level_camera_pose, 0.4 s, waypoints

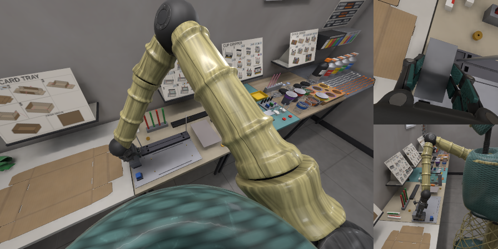R -322 681 361, -15 94 31, 91 1 42, 57. Base. Head -11 48. Camera 760, 0 74 67, 100 0 0
R419670340485594531591501542057 B500500500 E500500

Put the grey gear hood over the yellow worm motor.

R419672340485594531591501542046
